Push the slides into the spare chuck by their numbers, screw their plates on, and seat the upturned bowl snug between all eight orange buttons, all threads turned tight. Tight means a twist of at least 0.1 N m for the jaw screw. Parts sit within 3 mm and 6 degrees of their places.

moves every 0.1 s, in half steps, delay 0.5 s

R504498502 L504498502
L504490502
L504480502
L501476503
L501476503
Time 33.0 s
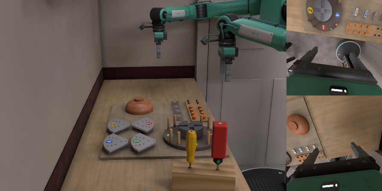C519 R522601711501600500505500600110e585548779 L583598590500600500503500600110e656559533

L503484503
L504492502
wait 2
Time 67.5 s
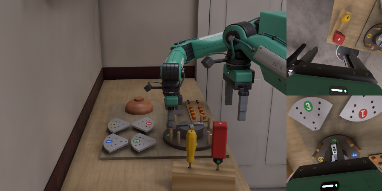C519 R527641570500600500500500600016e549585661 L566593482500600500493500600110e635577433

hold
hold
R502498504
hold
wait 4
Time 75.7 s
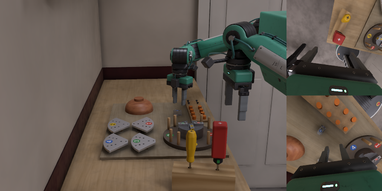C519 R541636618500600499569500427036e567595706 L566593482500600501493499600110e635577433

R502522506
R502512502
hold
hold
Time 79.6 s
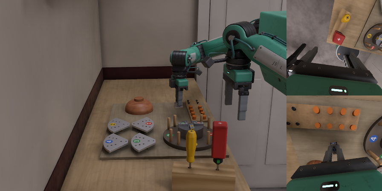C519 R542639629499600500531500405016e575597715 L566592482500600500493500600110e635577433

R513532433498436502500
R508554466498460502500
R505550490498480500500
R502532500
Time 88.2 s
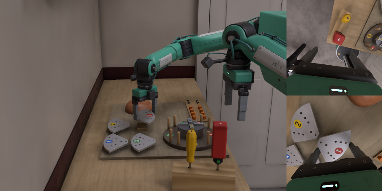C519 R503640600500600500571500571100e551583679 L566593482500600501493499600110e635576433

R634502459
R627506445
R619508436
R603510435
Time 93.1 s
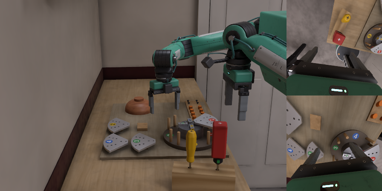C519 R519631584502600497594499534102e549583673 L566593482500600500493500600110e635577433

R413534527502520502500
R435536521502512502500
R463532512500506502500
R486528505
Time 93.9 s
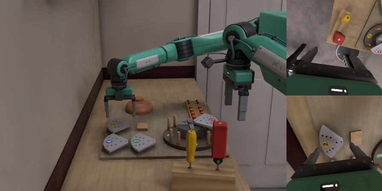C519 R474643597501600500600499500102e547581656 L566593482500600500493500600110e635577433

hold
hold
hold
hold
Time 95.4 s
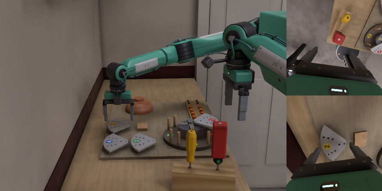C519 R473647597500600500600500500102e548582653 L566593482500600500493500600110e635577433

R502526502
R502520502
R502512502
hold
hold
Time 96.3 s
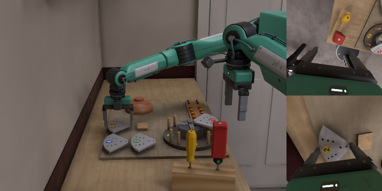C519 R473653597500600500600500500102e548585651 L566593482500600500493500600110e635577433

hold
hold
hold
R502478502
R506454500500498500500
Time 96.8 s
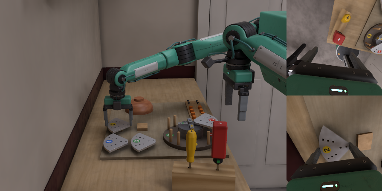C519 R473653597500600500600500500096e548585651 L566593482500600500493500600110e635577433

R521432489500484500500
R545424474500466500500
R572436456500450498500e499488522
R593454439500438496500e503500512
R603470433502432496500
R604478428502430498500
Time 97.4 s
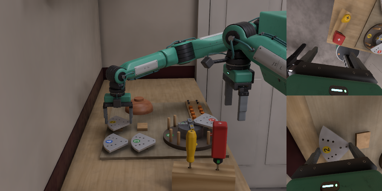C519 R473650597500600500600500500096e548583652 L566593482500600500493500600110e635577433

R606482428502430498500
R607484430502432498500
R607488430502432498500
R606488428502430498500
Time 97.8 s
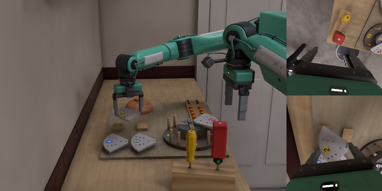C519 R487635588501600500594499535096e547580658 L566592482500600500493500600110e635577433

R603490431502432498500
R599492435502438498500
R585498445502452500500
R568504456502466500500
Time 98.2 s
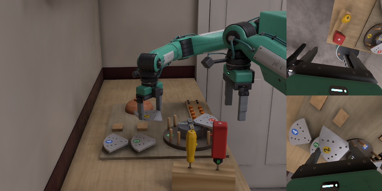C519 R507632574501600503568497573096e547579656 L566593482500600501493499600110e635577433

R543512474500482500500
R521516489
R508512498
R502506502
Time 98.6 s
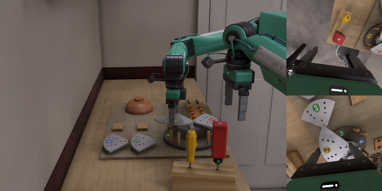C519 R532630556501600505516495599096e547578645 L566593482500600500493500600110e635577433

R502502502500500500500
hold
hold
hold
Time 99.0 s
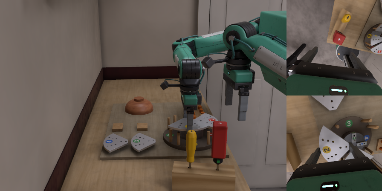C519 R542632550499600506500494600096e548579639 L566593482500600501493499600110e635577433

hold
hold
hold
hold
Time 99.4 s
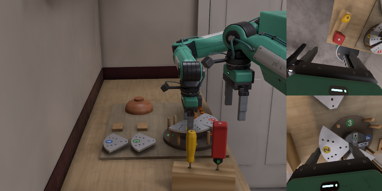C519 R542634549500600506500494600096e548580639 L566593482500600500493500600110e635577433

hold
R515498515e501512510
R528502529500500498500
R527506527
R519510519502500498500
R511510511
R504506508
R502504506498500500500
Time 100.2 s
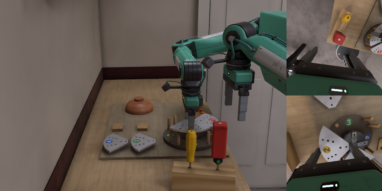C519 R544635551500600506500494600096e548581640 L566593482500600501493499600110e635577433

R502504504496500500500
R502504502492500500500
R500504502490500501500
hold
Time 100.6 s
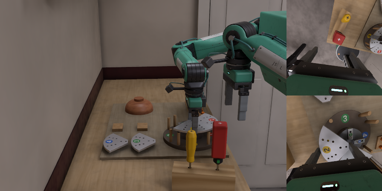C519 R547637555501600507500493600096e548583644 L566593482500600501493499600110e635577433

R502498502498500500500
hold
hold
R502498502498500500510
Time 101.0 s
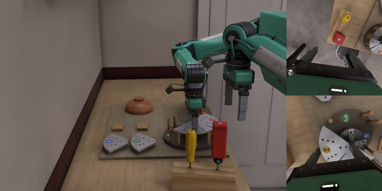C519 R547639555501600503500497600096e548584646 L566593482500600500493500600110e635577433

R502498502498500500505
hold
hold
hold
hold
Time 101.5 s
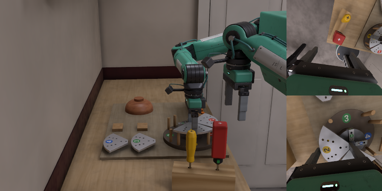C519 R547639555501600501500499600096e548585647 L566593482500600501493499600110e635577433

Le502490498
Le506474496
Le512466493
Le510466495
Le510470495
R502500502 Le504478498
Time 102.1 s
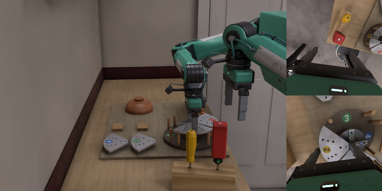C519 R547639555501600500500500600101e548585648 L566593482500600501493499600110e635577433

Le504478498
Le504474498
hold
Le502484498
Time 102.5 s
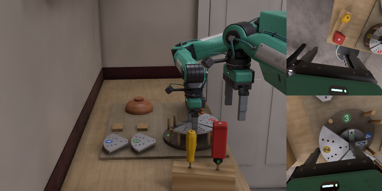C519 R547639555501600500500500600101e549585648 L566593482500600500493500600110e637570431

Le504480498
Re500498498 Le504480500
hold
Re500502496 Le502486500
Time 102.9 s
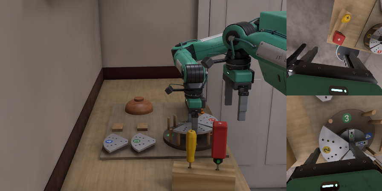C519 R547639555501600500500500600101e548585648 L566592482500600500493500600110e639564431

hold
Re500500498 Le502482500
hold
Le502484502
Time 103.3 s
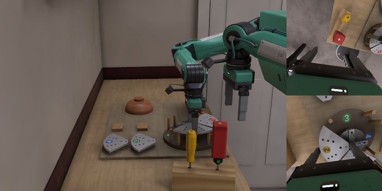C519 R547639555501600500500500600101e549585648 L566593482500600500493500600110e640560430

hold
Le502482502
hold
Le502482502
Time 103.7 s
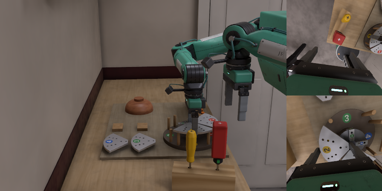C519 R547639555501600500500500600101e548585648 L566592482500600500493500600110e641557430

Le504478502
hold
Le500482502
Le502476502
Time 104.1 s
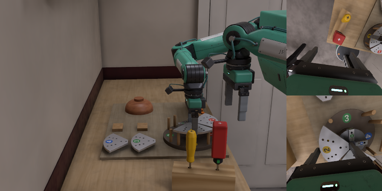C519 R547639555501600500500500600101e548585648 L566592482500600500493500600110e642554430

L502498504e500474504
Le500476504
Le502474504
Le502474504
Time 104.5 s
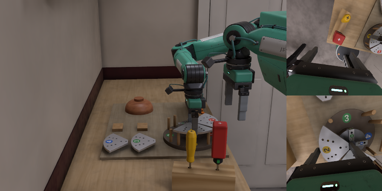C519 R547639555501600500500500600101e548585648 L566592482500600500493500600110e643551431

Le500470506
hold
hold
hold
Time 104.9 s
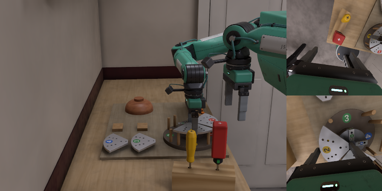C519 R547639555501600500500500600101e548585648 L566593482500600500493500600110e644546431

R502478502 L498482506500502500497
R502460506 L491470515500504500500e482482505
R507460528 L470474538500512500500e449468515
R511472556 L447488561500522500500e417460524
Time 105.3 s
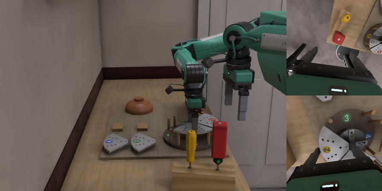C519 R547639555501600500500500600101e548585648 L566592482500600500493500600110e645541432

R515484589 L428506582500532500500e392466534
R520492615 L419520590500538500500e382466544
R525500629 L419528590500542500500e381466556
R529504633 L421532590500544502500e387472562
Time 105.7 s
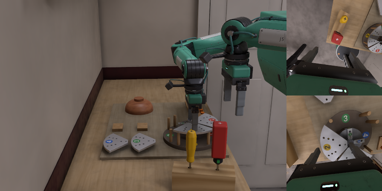C519 R547634556501600500500500600101e548583648 L564589484500600501495499600107e643539432

R529508633 L422538588500544502500e389484568
R527510631502500502500 L422542586500542502500e392496574
R527512633 L420548584502542502500e398508575
R527514635 L420552582502544502500
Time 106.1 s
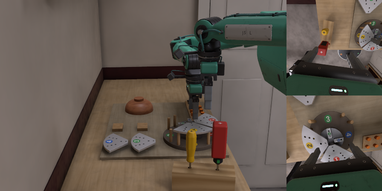C519 R551631576501600500500500600101e548581666 L547591501501600500521500598107e621531440

R527514633 L424556582500544502500
R527516631 L428562578500542502500
R527518631 L430570572500542502500e422544584
R527518629 L433578568500544502500e430552584
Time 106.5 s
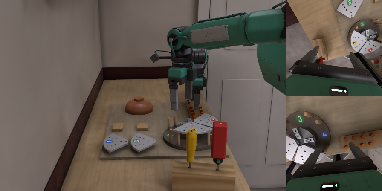C519 R557633605499600500500500600101e556582694 L529601521501600500552500586107e597526455

R525520629500500500500 L443586557500542502500e442560575
R524524623 L454592544500538502500e453568565
R523526605 L469588528500530504500e466564548
R518526585 L483576513500520504500e480552531
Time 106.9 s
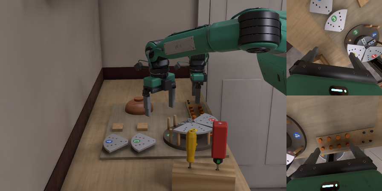C519 R562636635500600500500500600101e575580723 L512614539501600500577499564107e577533472

R511524554 L492554500500510502500e489534519
R507524526 L498536496
R503518510 L498518494
R500508502 L502508498
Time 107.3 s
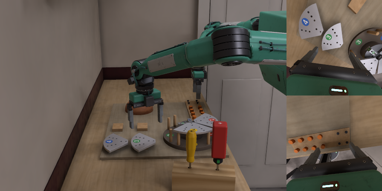C519 R567642663500600499500501600101e603574744 L501634552501600500593499538107e564545488

R502502498 L502502498
hold
hold
L502496498
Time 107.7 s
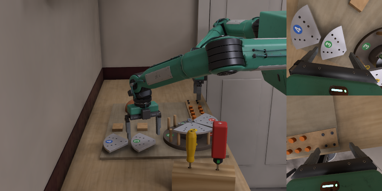C519 R569647673500600499500501600101e617570750 L499644553500600500595500532107e561553493

hold
hold
L504498496
R502498496 L504498494
R502498494
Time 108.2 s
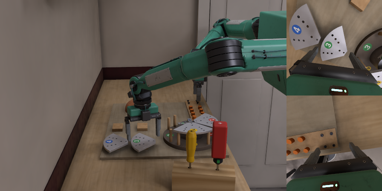C519 R569648674500600500500500600101e617570750 L499646553500600500595500532107e561554493

hold
hold
R502498500500500500460 L502512498
R502500500500500500460 L502524498
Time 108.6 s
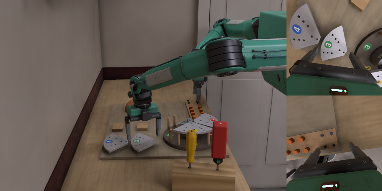C519 R569648674500600500500500600101e617570750 L499646552500600500595500532107e561554493

R500510498500500500460 L502526496
R500518496500500500460 L502522498
R502520496500500500463 L502512498
R502518498 L502502498
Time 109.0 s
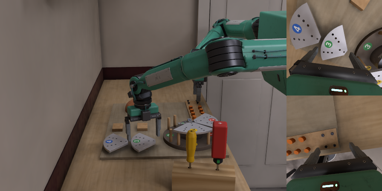C519 R569648673500600500500500600101e616571750 L499646552500600500595500532107e561554492

hold
R504500498
hold
hold
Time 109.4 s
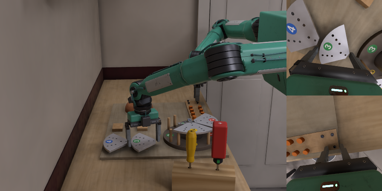C519 R569651673500600500500500600039e616571749 L499651552500600500595500532107e560558493

R502498498500500502478 L502498500500498500483
hold
hold
hold
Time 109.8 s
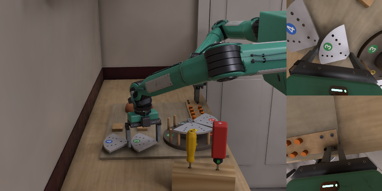C519 R569653673500600500500500600022e615572749 L499652552500600500595500532107e560558493

hold
hold
L502478498e500486502
L504454498e502472498
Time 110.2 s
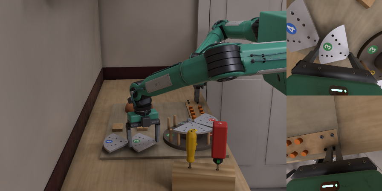C519 R569653673500600500500500600010e616572749 L499652552500600499595500533100e560558493

L506424502e506464492
L516408507500502498500e509454489
L537414522500502496500e506454498
L558434541500500494500e506458502
L575464554e501472510
L583488560500500496500e497482516
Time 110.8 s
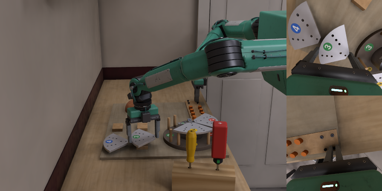C519 R569653673500600499500501600010e615572749 L499645552500600499595500533100e561555493

L581502556502500494500e495490518
L571506548e493498518
L548512532
L527516517
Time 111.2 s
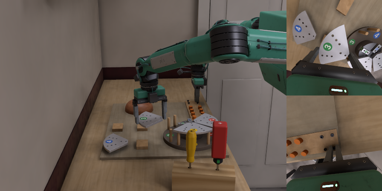C519 R569653673500600499500501600010e616572749 L508629559503600499595498532100e563544491

L512514505
L504508500
hold
hold
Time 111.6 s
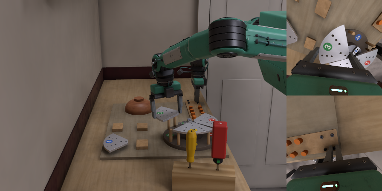C519 R569653673500600499500501600010e615572749 L524630571505600500595495532100e562541494

hold
hold
hold
hold
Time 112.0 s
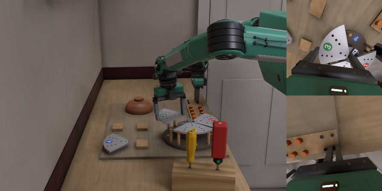C519 R569653673500600500500500600010e615572749 L526633572506600500595494532100e561542495

L515500483500500498500
L527506471
L525510473498502498500
L519512481
L514510491500500498500
L510506495
L506504498500500502500
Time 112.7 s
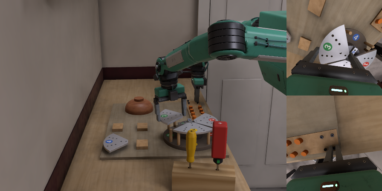C519 R569653673500600499500501600010e615572749 L527633571506600500595494532100e562542494

L502504498500500504500
L502504500500500508500
L504504500501500510500
L502502500
